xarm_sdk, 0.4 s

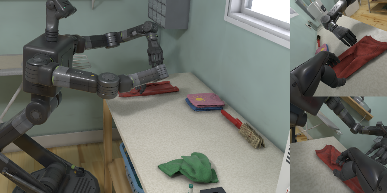R 475 89 902, -21 26 -94, -59 73 33, 21, tips 15 29 125, 21 64 125, 4 64 125, -12 65 121, -28 67 109. L 523 276 984, 0 0 -100, -38 92 0, 55, tips 15 -12 125, 21 -82 126, 4 -82 126, -13 -82 122, -27 -84 109. Base. Camera 677 -1661 1638, -9 91 -40, 99 11 3
right.set_servo_cartesian([474.5, 89.4, 902.4, 160.5, -0.2, -141.0])
right.set_gripper_position(183)
right.move_thumb(14.9, 28.8, 124.5)
right.move_index(20.9, 64.4, 124.8)
right.move_middle(4.2, 64.5, 125.2)
right.move_ring(-12.5, 64.9, 121.4)
right.move_little(-27.7, 66.6, 109.2)
left.set_servo_cartesian([522.9, 276.2, 984.3, -179.9, 0.0, -157.4])
left.set_gripper_position(486)
left.move_thumb(15.0, -12.2, 124.5)
left.move_index(21.2, -81.8, 125.6)
left.move_middle(3.8, -82.3, 125.5)
left.move_ring(-12.9, -82.0, 121.8)
left.move_little(-27.3, -84.5, 109.3)
base.move(0.0, 0.0, 0.0)

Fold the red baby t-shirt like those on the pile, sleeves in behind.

right.set_servo_cartesian([476.9, 84.5, 904.6, 164.0, 0.2, -142.7])
right.set_gripper_position(187)
right.move_thumb(14.8, 28.9, 124.5)
right.move_middle(4.2, 64.6, 125.2)
right.move_ring(-13.0, 65.0, 121.7)
right.move_little(-27.6, 66.1, 108.9)
left.set_servo_cartesian([522.9, 276.5, 984.3, -179.9, 0.0, -157.4])
left.set_gripper_position(485)
left.move_thumb(15.0, -11.9, 124.6)
left.move_index(21.3, -81.6, 125.5)
left.move_middle(3.7, -82.1, 125.5)
left.move_ring(-12.8, -82.2, 121.8)
left.move_little(-27.2, -84.5, 109.3)
base.move(-0.1, -0.1, 0.0)
